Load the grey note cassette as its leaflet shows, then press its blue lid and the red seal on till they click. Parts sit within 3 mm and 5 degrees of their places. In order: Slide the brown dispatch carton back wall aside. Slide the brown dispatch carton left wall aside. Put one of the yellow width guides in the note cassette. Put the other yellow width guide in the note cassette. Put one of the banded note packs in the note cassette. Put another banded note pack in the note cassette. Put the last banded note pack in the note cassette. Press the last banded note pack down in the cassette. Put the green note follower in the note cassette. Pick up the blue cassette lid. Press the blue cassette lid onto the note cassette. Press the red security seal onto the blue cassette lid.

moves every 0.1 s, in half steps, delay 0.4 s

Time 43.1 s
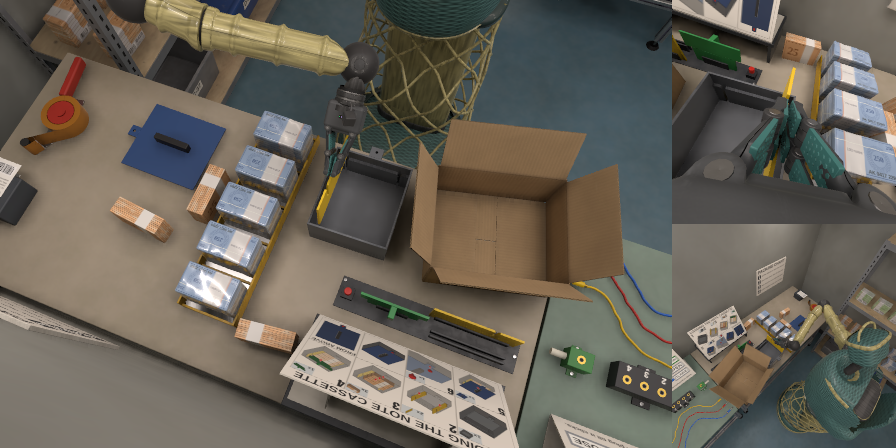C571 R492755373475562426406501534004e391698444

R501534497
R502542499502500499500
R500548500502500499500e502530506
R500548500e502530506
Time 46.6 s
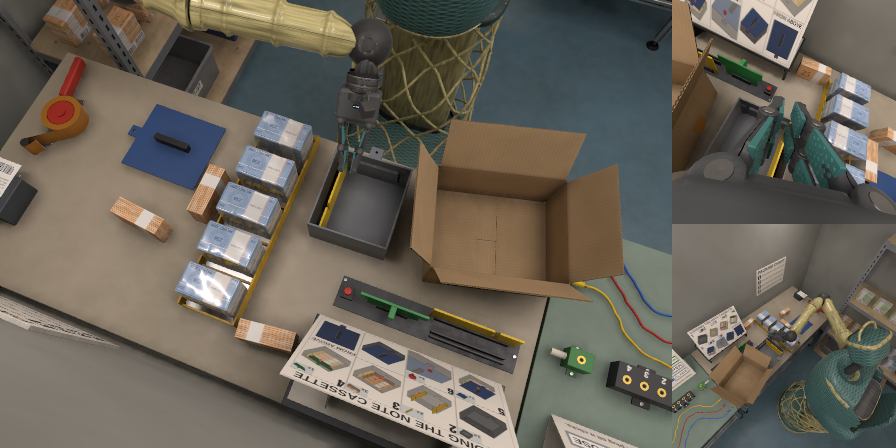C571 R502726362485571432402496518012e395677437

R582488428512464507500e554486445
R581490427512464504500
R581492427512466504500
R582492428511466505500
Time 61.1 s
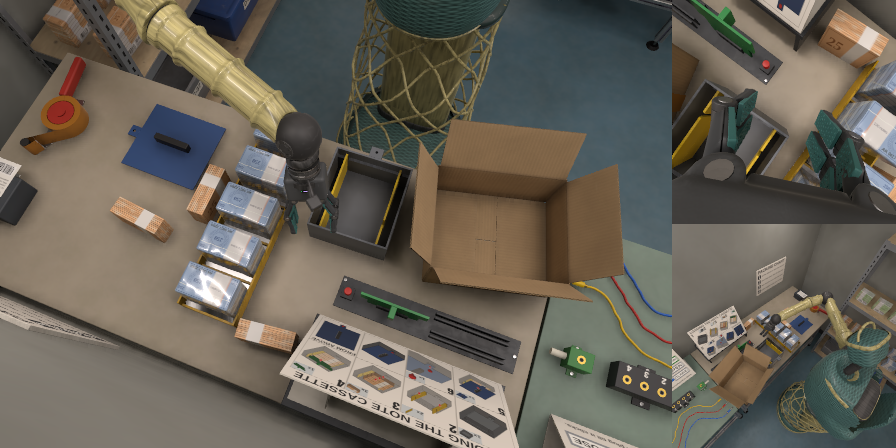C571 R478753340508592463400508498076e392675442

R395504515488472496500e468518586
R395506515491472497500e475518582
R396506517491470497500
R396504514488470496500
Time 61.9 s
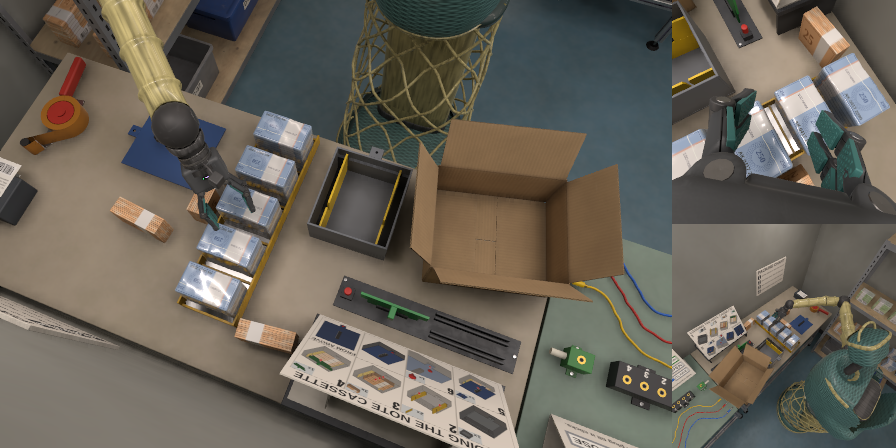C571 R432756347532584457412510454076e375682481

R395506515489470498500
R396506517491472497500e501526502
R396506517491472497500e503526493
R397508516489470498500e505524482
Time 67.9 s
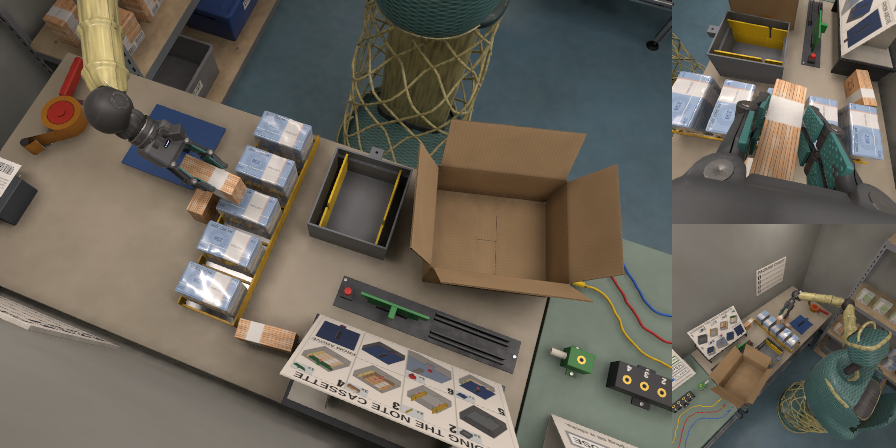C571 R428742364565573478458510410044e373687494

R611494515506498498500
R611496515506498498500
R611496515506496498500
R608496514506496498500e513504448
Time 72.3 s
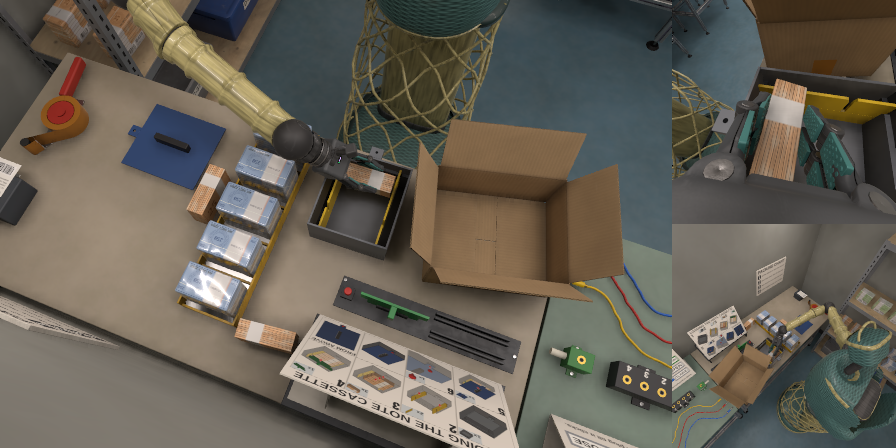C571 R513775376573568494468526409044e385704458

hold
hold
R500500500500500500510
R501500502500500500505
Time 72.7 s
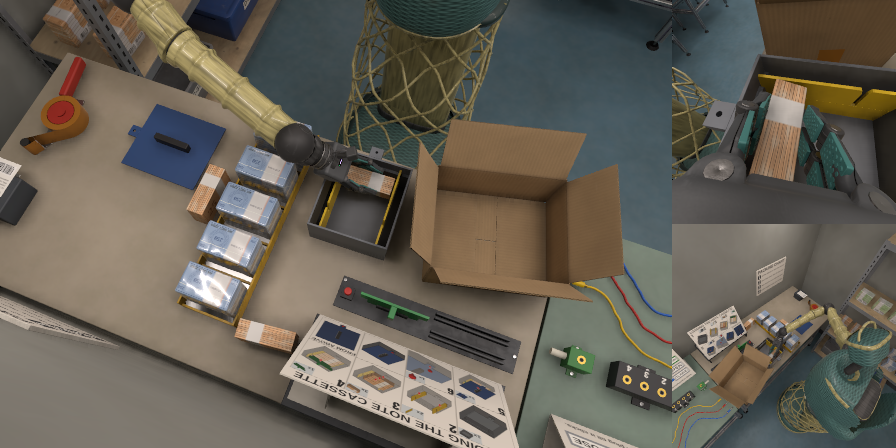C571 R513780377573569494468526409044e386706458

hold
hold
R501498497
R501492497
R501484502
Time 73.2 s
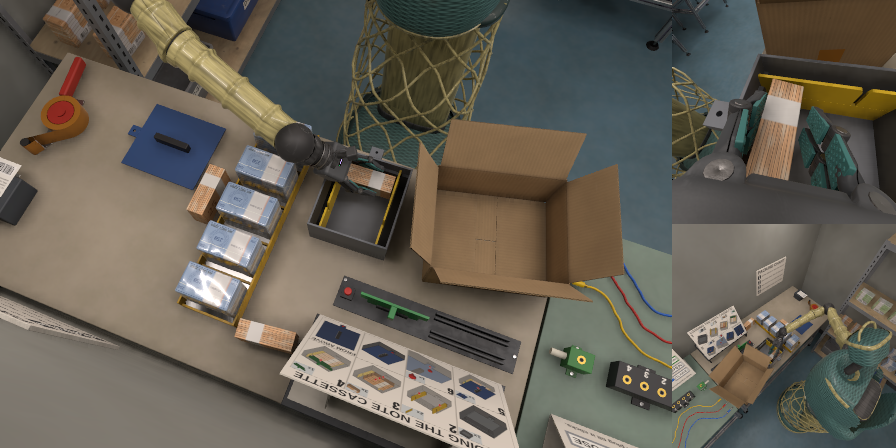C571 R513780377573568494468526409050e386706458

R502482506
R504484509
R505482511
R506478508
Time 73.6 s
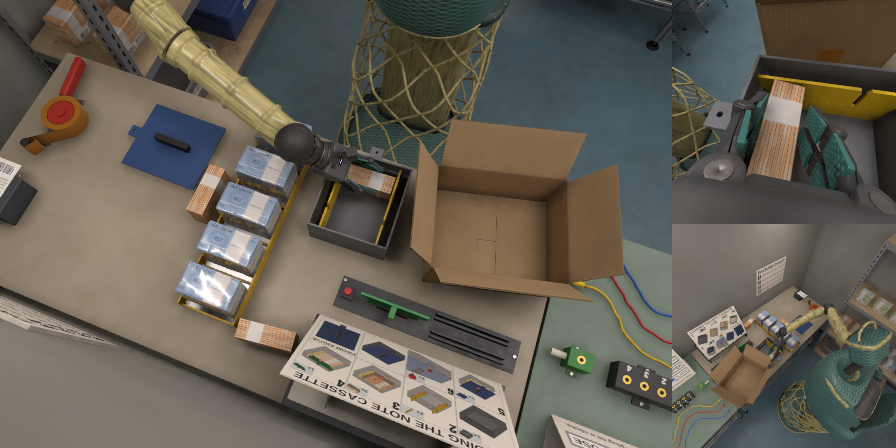C571 R513780377573568494468526409049e386706458

R503476505
R501480502
R500488500
hold
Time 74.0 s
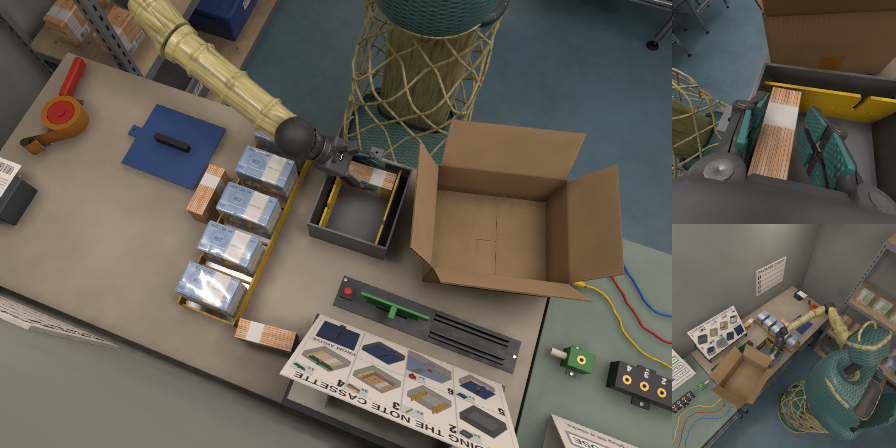C571 R514776379573568494468526409049e385704459

hold
hold
R500488500501500502460
R502478499502500506460
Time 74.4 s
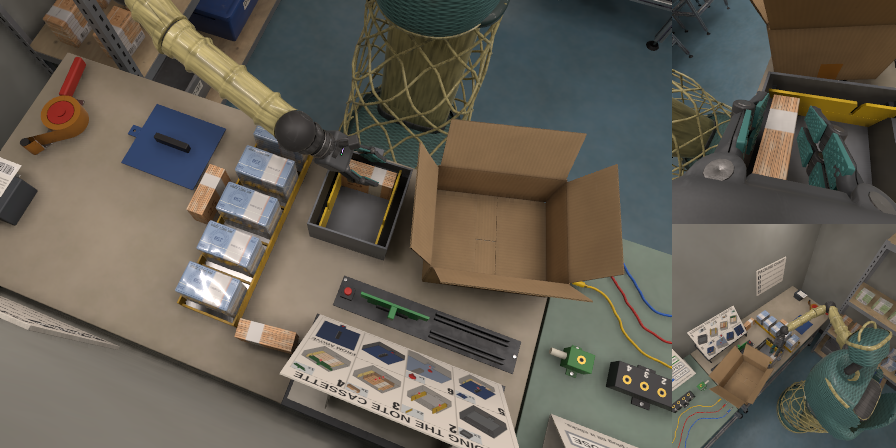C571 R514772380573568494468526409049e384702459

R499484496506496516460
R499496491508492526465e519462449
R498504487509492532500e527458436
R496508486511492534500
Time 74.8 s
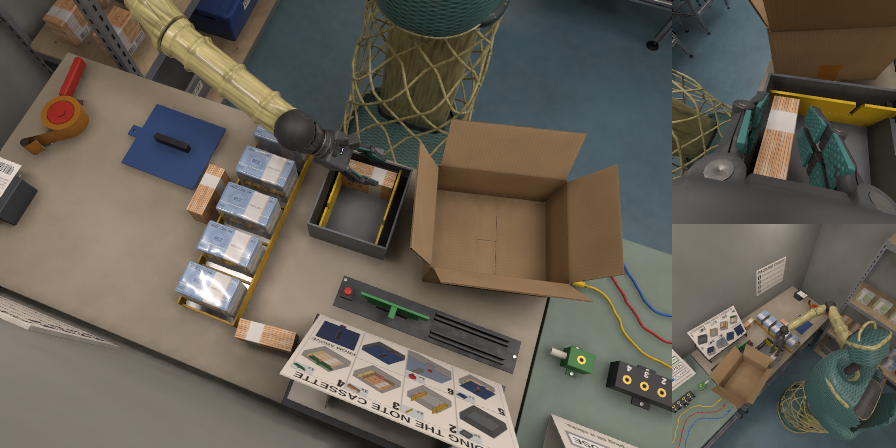C571 R514770380572569494468526409044e384701459

R496506486511492534500
R495506489509492535500
R497506488509492535500
R497506488509490535500
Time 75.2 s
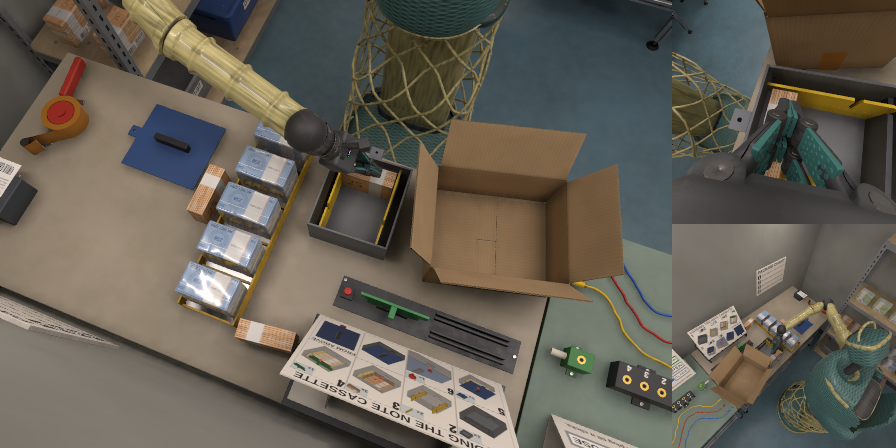C571 R513770378558582502468525409000e388693450

R497506488511490534500
R495508489511492534500
R496512491508492533500
R496520491506494527500
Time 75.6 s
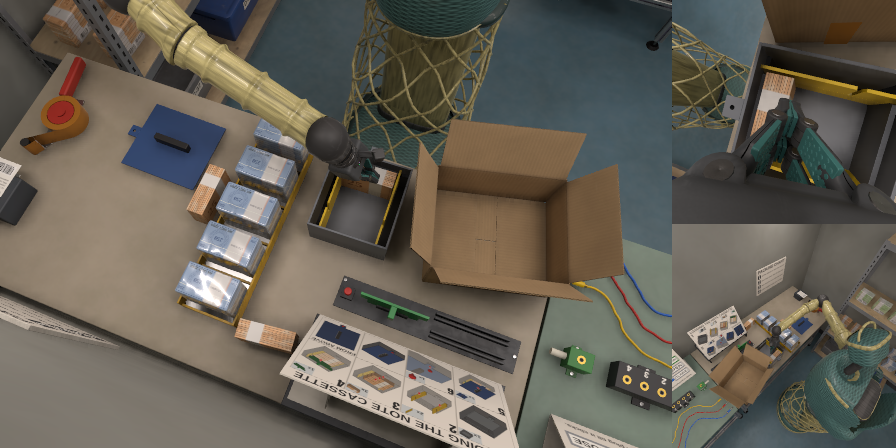C571 R512771375536593511467523408000e395683436

R499534496504496517500e533508466
R502546499
R501552502
R499550503
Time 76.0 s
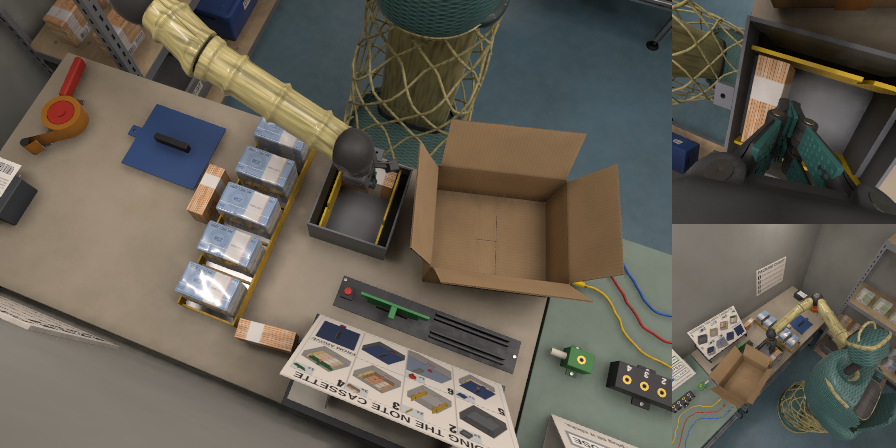C571 R511773372512598518467521408000e407675423

R502550503
R502546503
R502534506
R503518508
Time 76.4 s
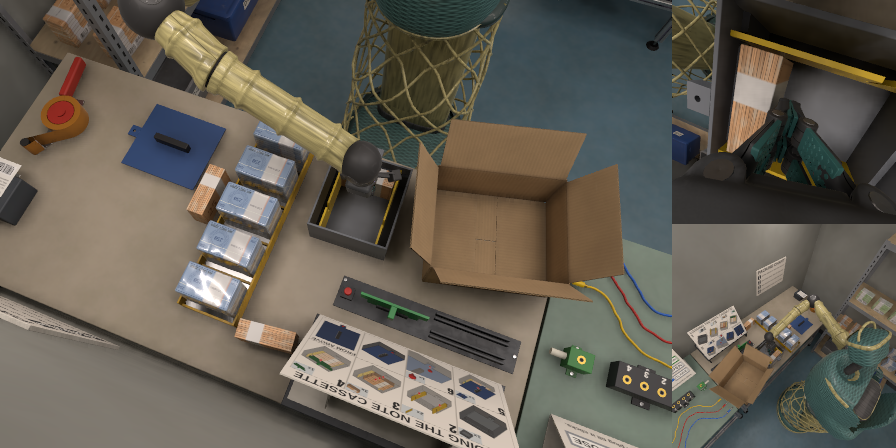C571 R510783372507598520468521408000e411678418

R506506508
R506502508
R504500507
hold
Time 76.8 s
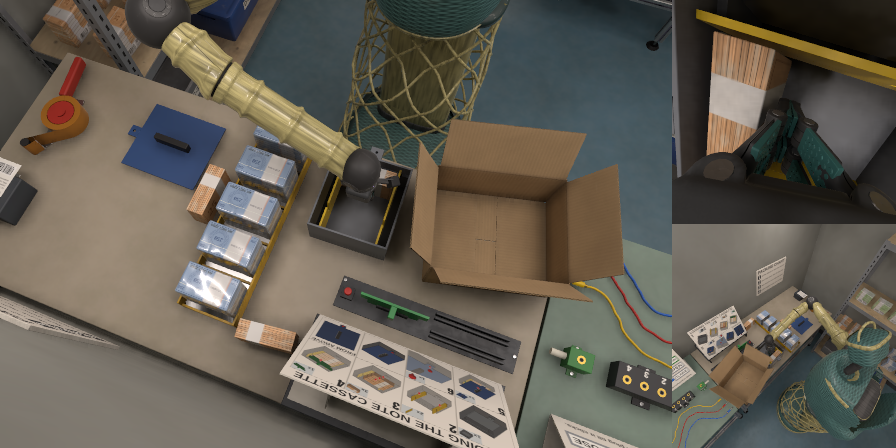C571 R511792373507598520467521408000e413683416

hold
R500500500
R498496494
R494488487
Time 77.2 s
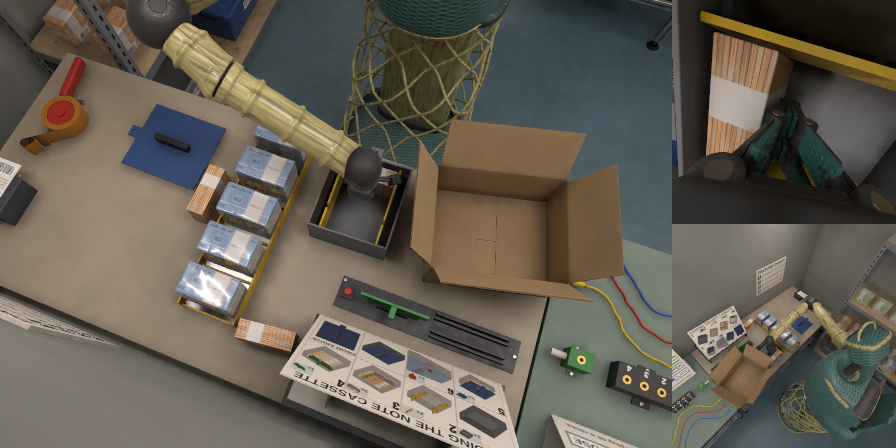C571 R511792374507598519468521408000e413684416

R497472488
R498456494
R499446496e493474507
R499446498e492478506
R498448497
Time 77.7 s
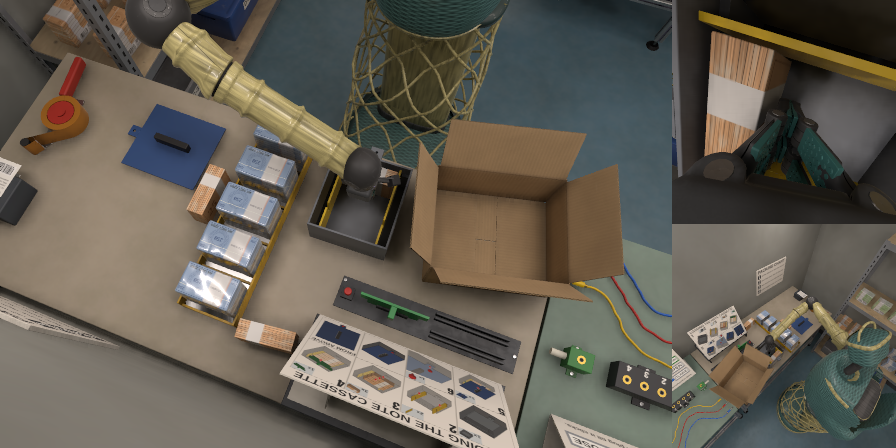C571 R511791373507598520468521408000e413683416

R499452496
R501464497
R501472497
R500486500
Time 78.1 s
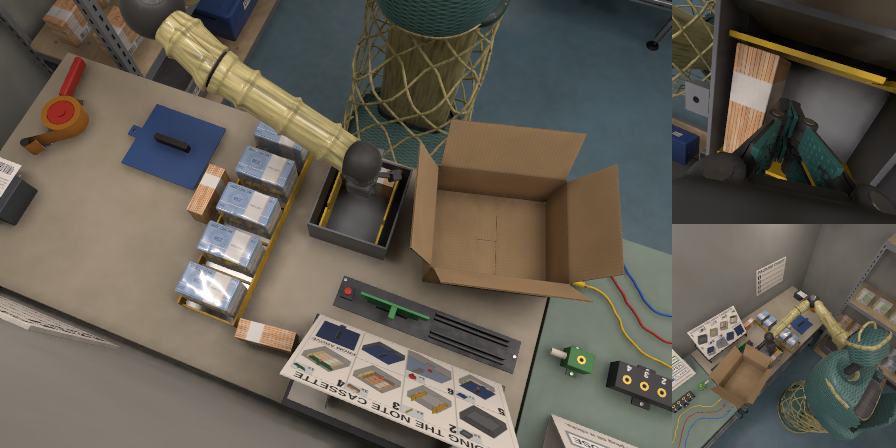C571 R511781372507598520468521408000e411678418

hold
hold
hold
R500482500e499496503
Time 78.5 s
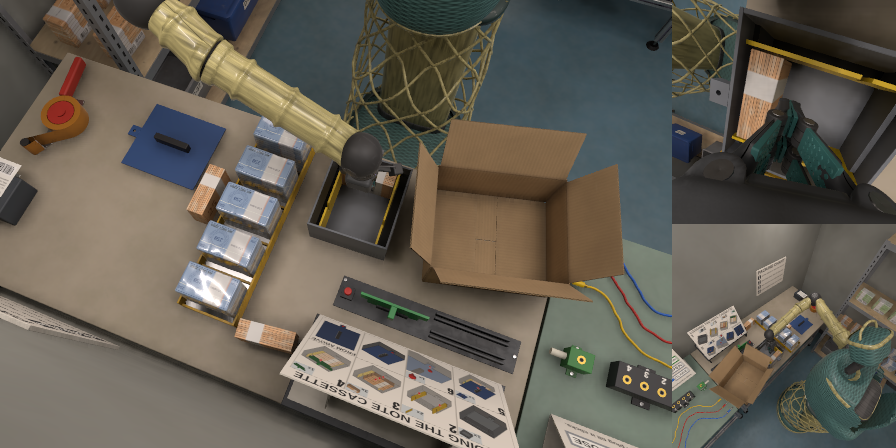C571 R510772371507598519467521408000e410673419

R496464501500498500540e496486508
R477456501500490500540e483476521
R457458500497480499540e476478528
R438472501496472498540e466488539
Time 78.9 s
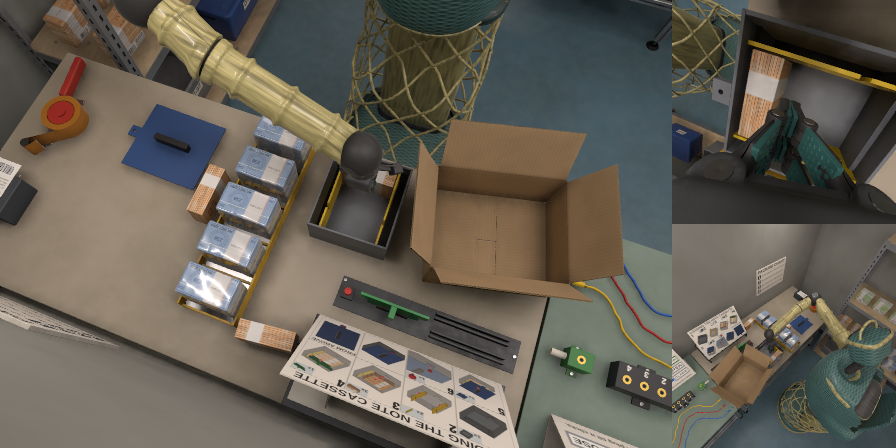C571 R510771371507598520468521408000e410673419

R426486501496468498523e460492548
R422496502496466498500
R421490497494464499500
R421490497496464501500
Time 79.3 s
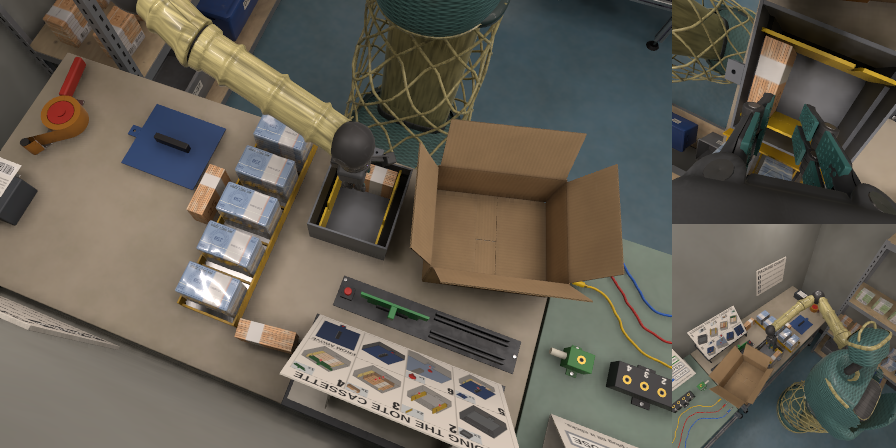C571 R504762371506598519477520405048e406669423

R423494501496466501500
R422494502494466499500
R421492500494464499500
R421492500494464499500e469500552
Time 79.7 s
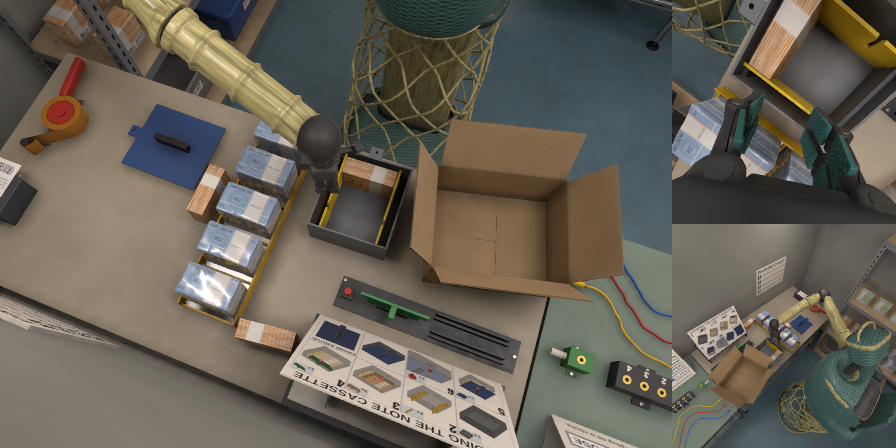C571 R486761371503599516504516401058e398667434

R422492499497466499500e469506552
R422492499496466501500
R422492499494466499500
R422492499494466499500
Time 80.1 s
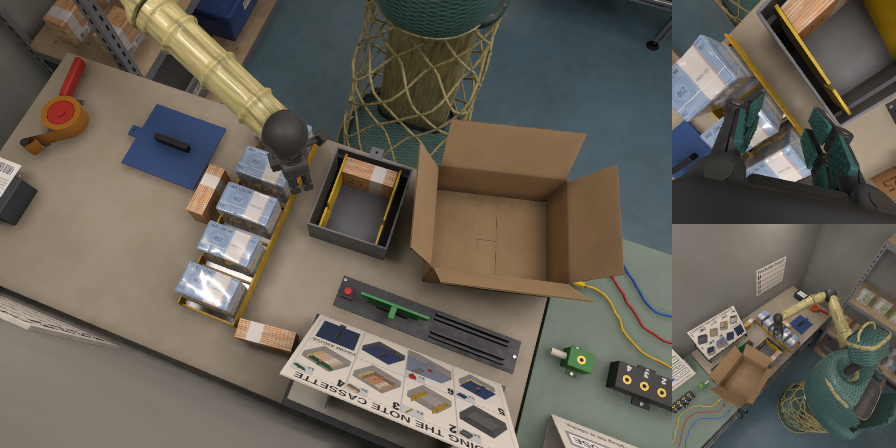C571 R469759371501599513530512405058e390666445

R421492500494464499500
R422492499494464499500
R423492501494466499500
R423492501494466499500e483510547
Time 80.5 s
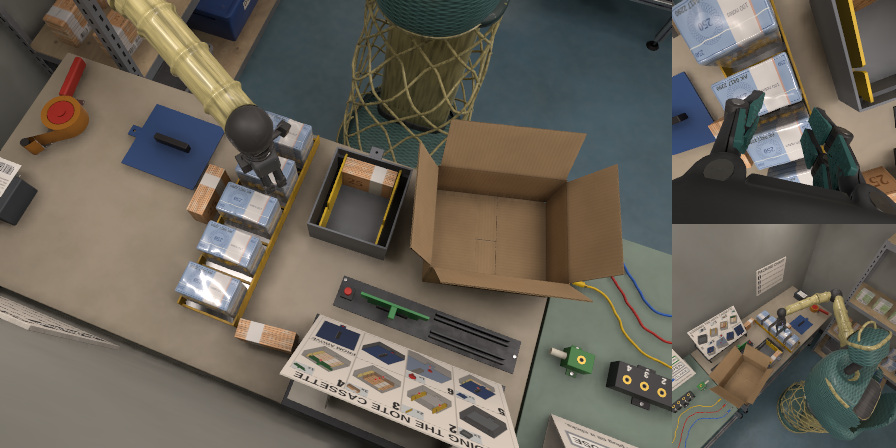C571 R452757371499600510553509416058e384667457

R422492499496466501500
R421498500496464501500
R423510501494466499500
R432534499496470498500
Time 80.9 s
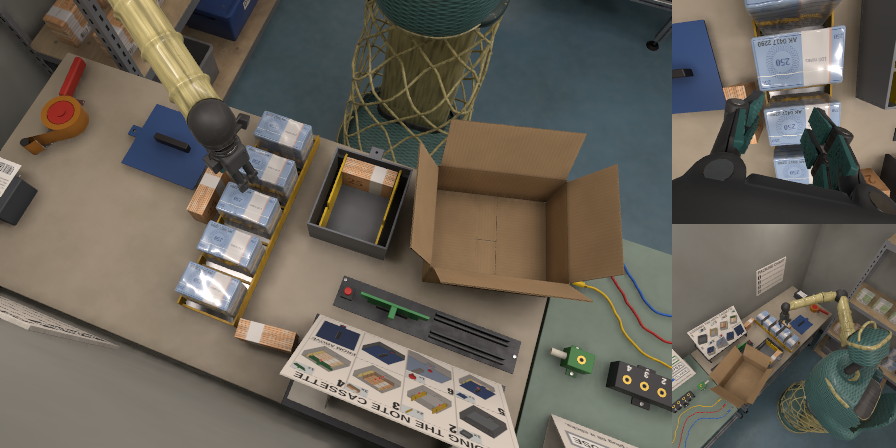C571 R435756371499600505574504432058e380667468

R444558499497474499500
R466568499498482501500
R484564498498492501500e499530496
R496548501
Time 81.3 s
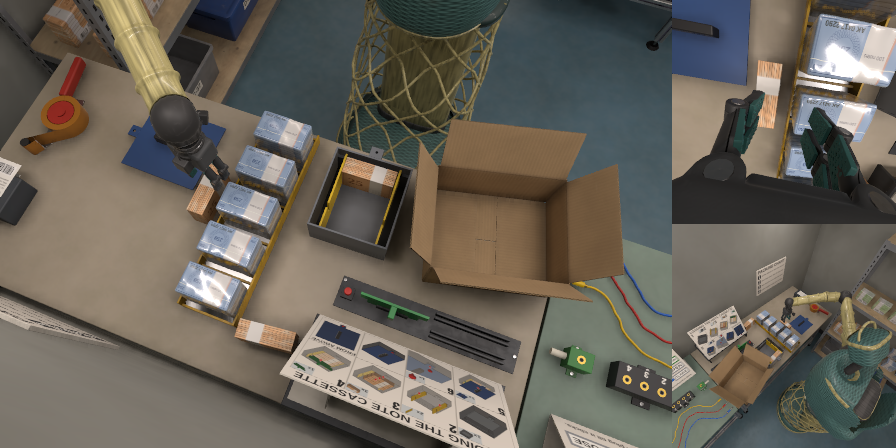C571 R418757371500600502588501453058e376668478

R501528502
R503512501
hold
hold
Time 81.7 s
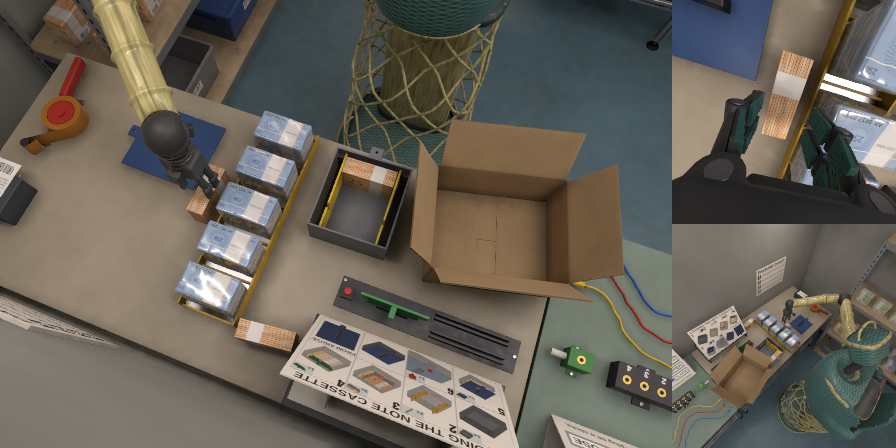C571 R411771371500600501593500464058e376674479

hold
hold
R499512498
R498524497
R498530497499500498500
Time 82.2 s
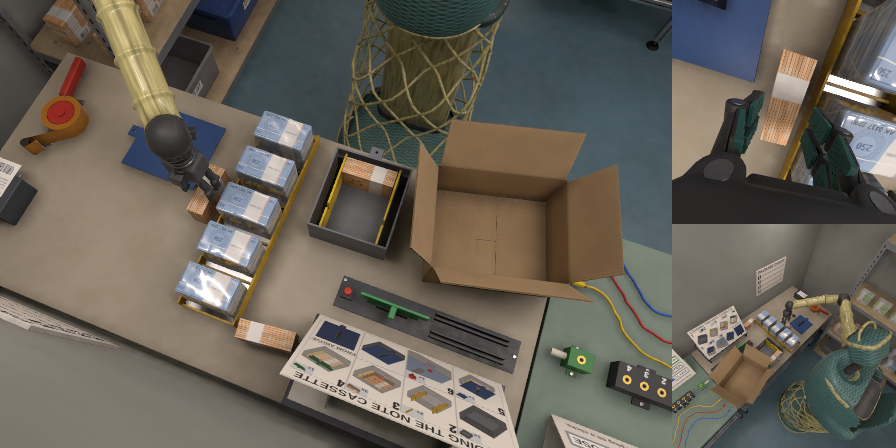C571 R411774371500600501593500463058e376676479

R498530497
R499528498
R502524499
R503520501
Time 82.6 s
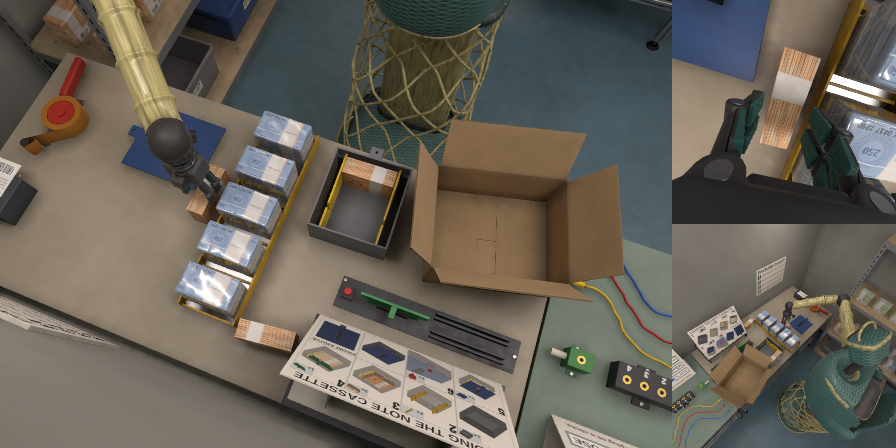C571 R410777371500600501593500463058e376677478

R501516502
R500508500
hold
hold
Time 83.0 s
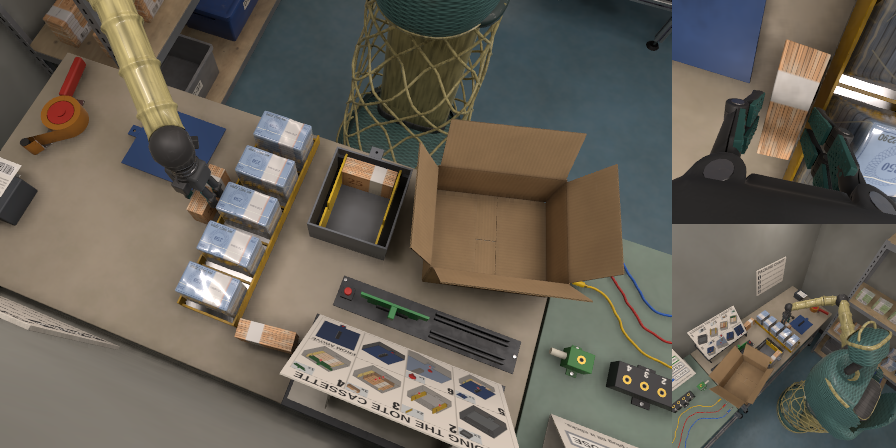C571 R410783370501600500593500463058e376679476

R503500501498500501460
R501500502498500501460
R501498502500500500460
R500498500500500500490
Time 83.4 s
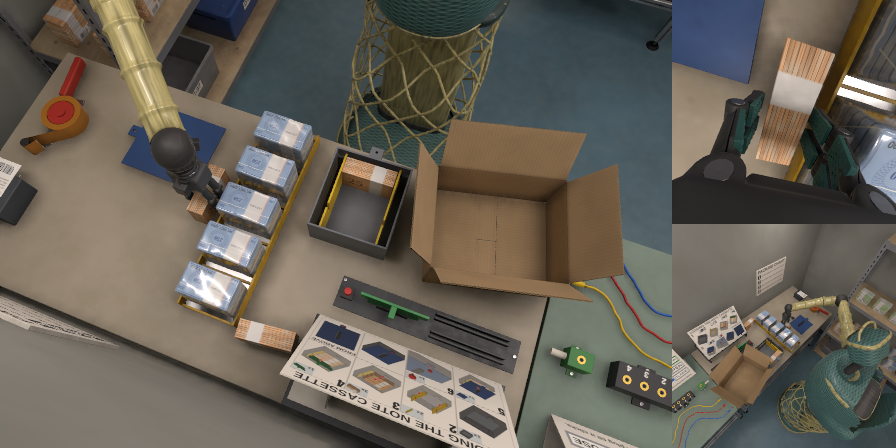C571 R410785370501600500593499463058e377680476

R502498499501500502490
R502498499501500502490
hold
hold
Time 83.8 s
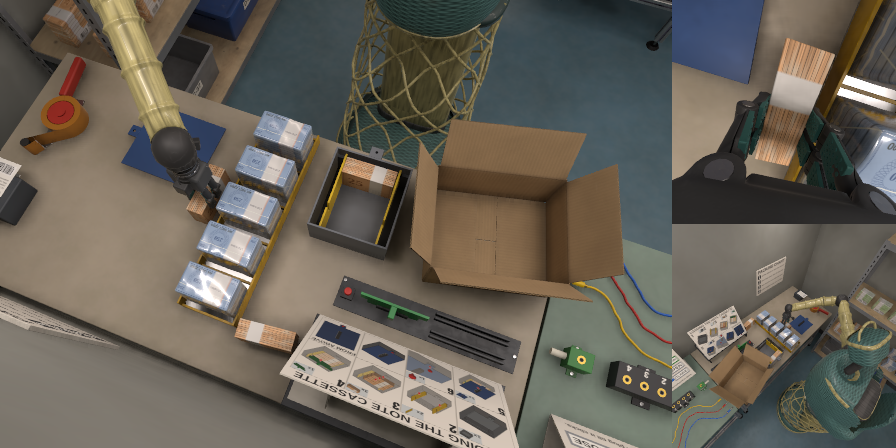C571 R410785371500600499593500463044e376680476

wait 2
R501482502
R501462502
R502438499
R504418499502502499500e497476514
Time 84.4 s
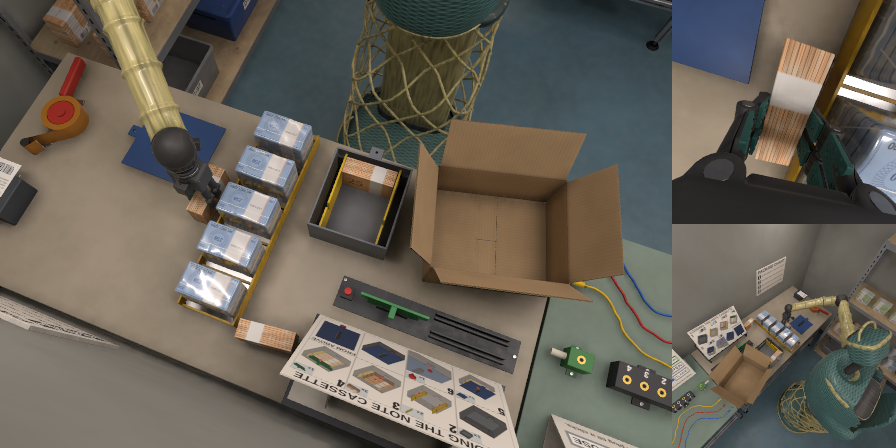C571 R410785370500600500593500463044e377680476

R510402501502504499500e496472519
R516394499500506500500
R526392499501510502500
R537396497504516502500
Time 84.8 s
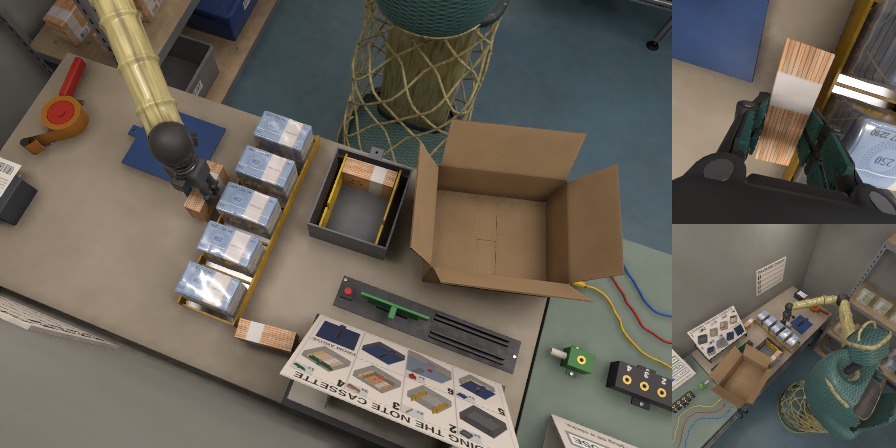C571 R410778370500600500593500463044e376677478

R555408497507524503500
R569422495507532503500
R579444496505534504500e516474458
R582466496505536504500
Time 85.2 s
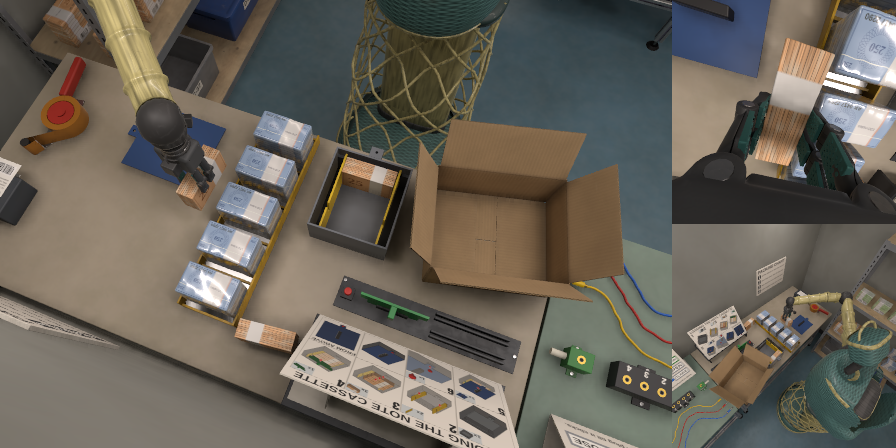C571 R413757371499600500591500459044e376669481

R582486496507536503500
R580496494507536503500
R582504496508536504500
R583506498505536504500
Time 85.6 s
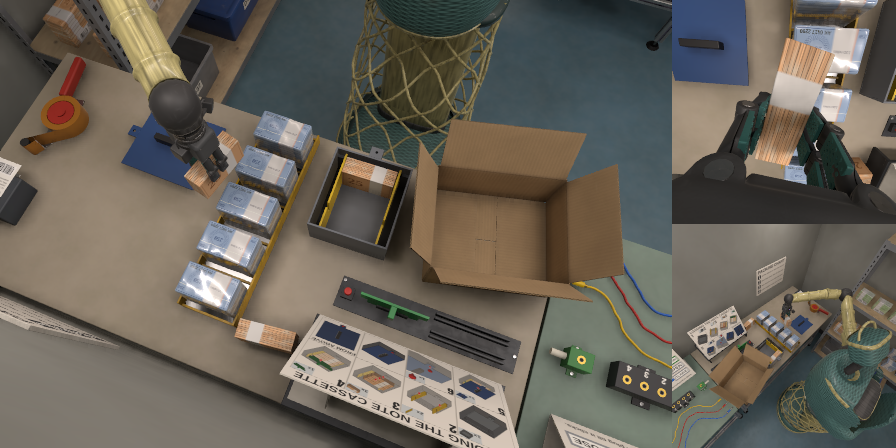C571 R426741370497600504580505440044e378662475

R582508496505536504500e526498442
R580508497507536503500
R580508497507536503500
R582508496505536504500
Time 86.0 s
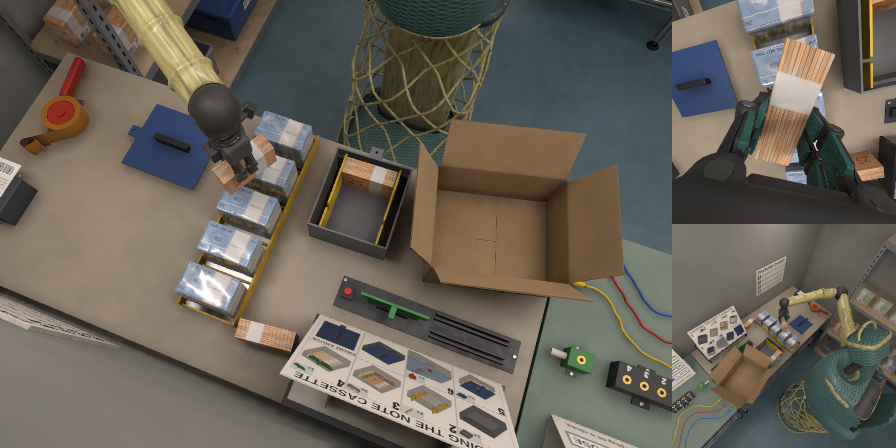C571 R443740369496599510561510421044e383658463

R582508496505536504500
R580508497505536504500
R580508497507536503500
R579510496507534503500e539506443
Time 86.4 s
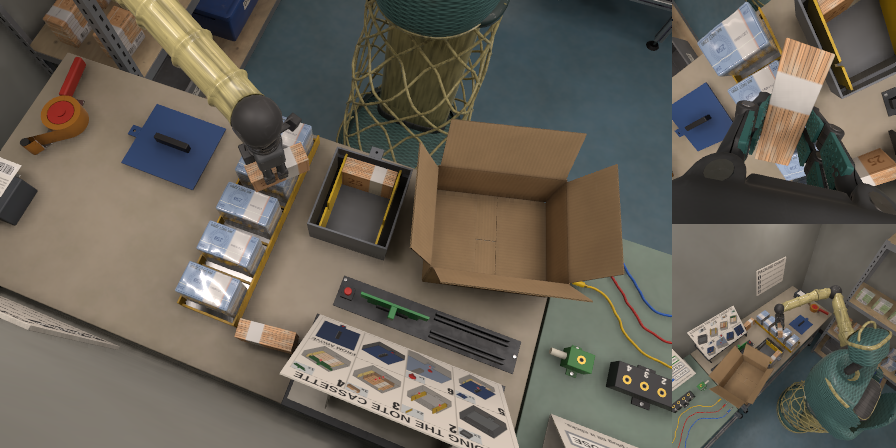C571 R460742368496599515537515408044e389657450

R579510496505534504500
R580510497505536504500
R580506497505536504500
R577508497506534501500
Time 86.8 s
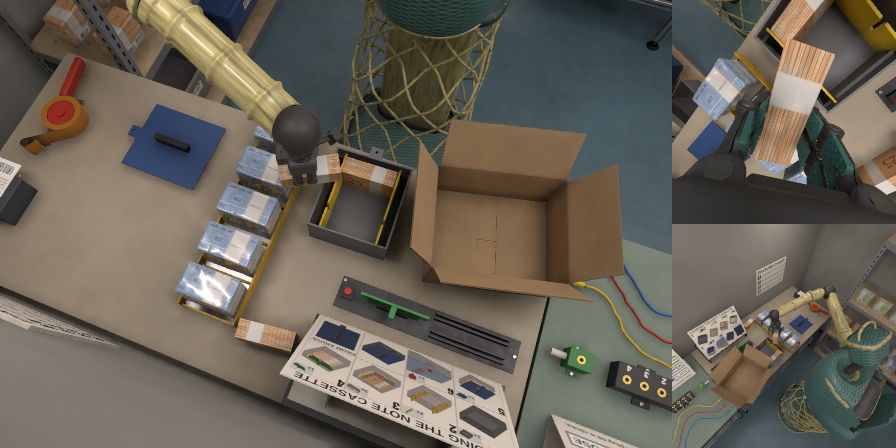C571 R480745367497598520506521402044e400656434

R563518497504528502500
R547528498504522502500
R526530499503514501500
R510526501
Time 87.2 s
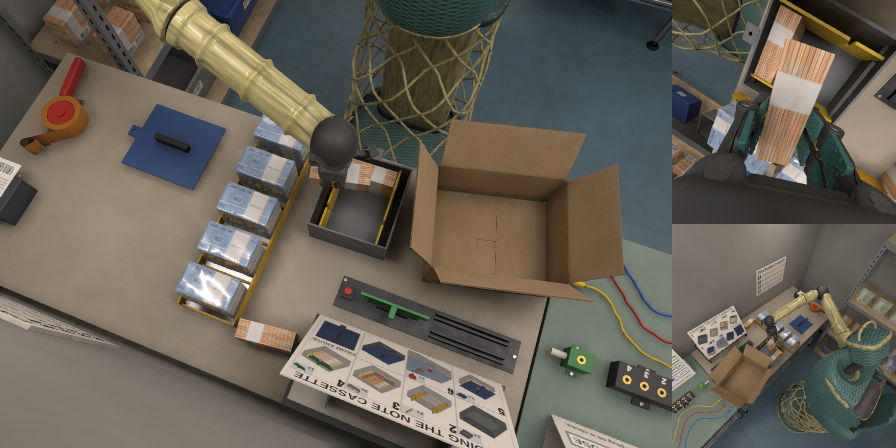C571 R495747367499597524483524404044e407656425

R503514501
hold
hold
R501506502
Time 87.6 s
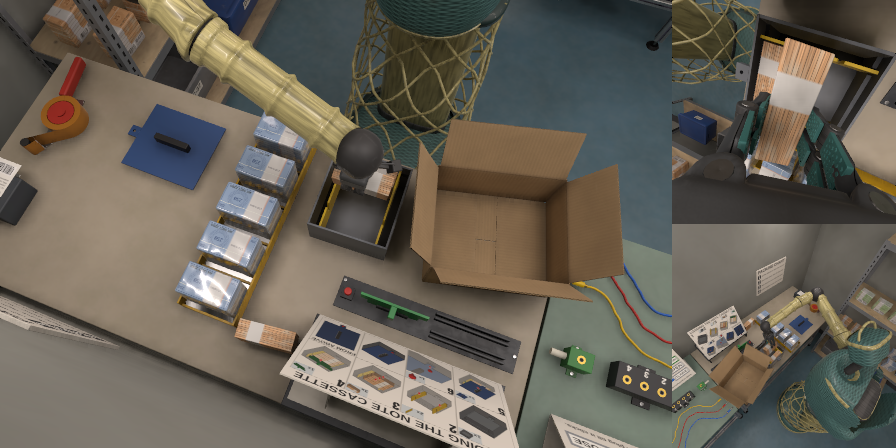C571 R506753366502596527466526409044e413658418

R500516500499500503500
R500522500
R503522501502498503500
R501518502e506518491
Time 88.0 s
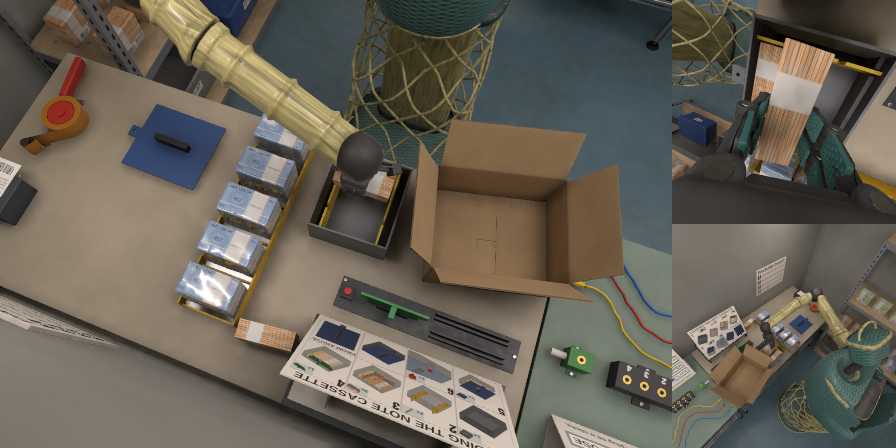C571 R506755366502596527466526410044e413659418

R500512500
R502508499
R506504498
R506506498
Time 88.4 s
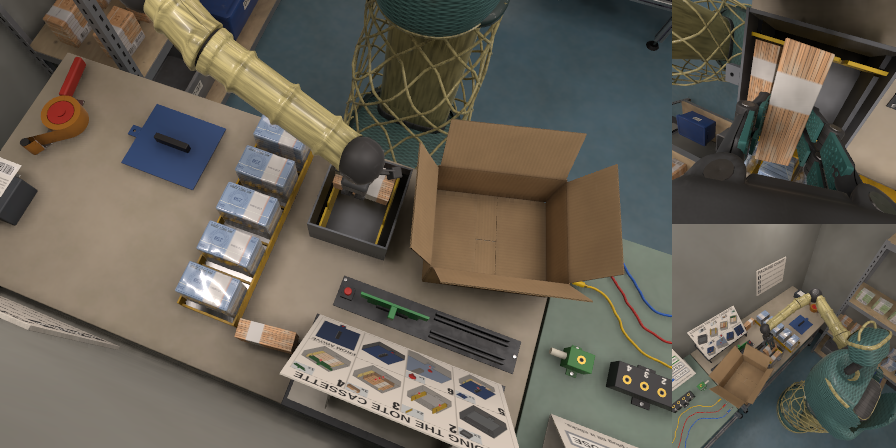C571 R506760366500596527466526409044e415661416

R502512499498500497500
R495518503498500494500
R492522506497500492500
R495524503497500492500
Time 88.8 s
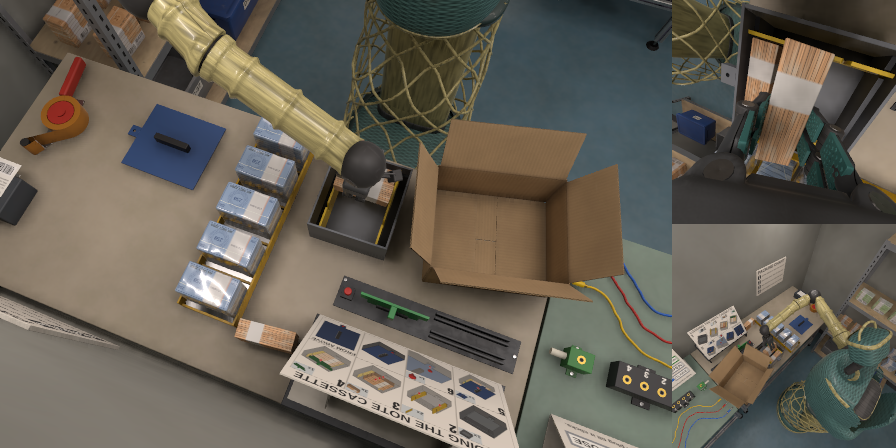C571 R506762366499596527466526409044e415663415

R498526501
R501536502499500498500
R501544504499500498500
R501542504
